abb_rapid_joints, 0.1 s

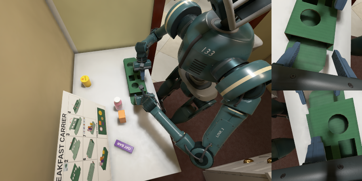R joints -3 42 -19 139 -126 93 -32, 276 -155 85, 7 39 -92, 99 -16 1, 0. L joints 42 31 -74 109 -109 55 -35, 323 -47 53, -11 -67 -73, -99 16 0, 74. Torso joints 435. Base. Camera 511 305 791, -19 -47 -86, -93 36 1
T_ROB_R: MoveAbsJ [-3.1,41.7,-19.3,139.0,-125.9,92.9,-31.7], vmax, fine, tool0;
T_ROB_R: g_MoveTo 0.0;
T_ROB_L: MoveAbsJ [41.8,31.1,-74.2,109.3,-108.6,54.8,-34.7], vmax, fine, tool0;
T_ROB_L: g_MoveTo 74.4;
Set_torso [435.5];
Set_base [0.0,0.0,0.0];

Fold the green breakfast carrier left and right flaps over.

T_ROB_R: MoveAbsJ [-3.7,42.6,-15.7,138.0,-124.7,92.3,-29.4], vmax, fine, tool0;
T_ROB_L: MoveAbsJ [40.9,31.8,-73.5,111.3,-113.4,54.8,-26.6], vmax, fine, tool0;
T_ROB_L: g_MoveTo 37.5;
Set_base [0.1,0.0,0.0];
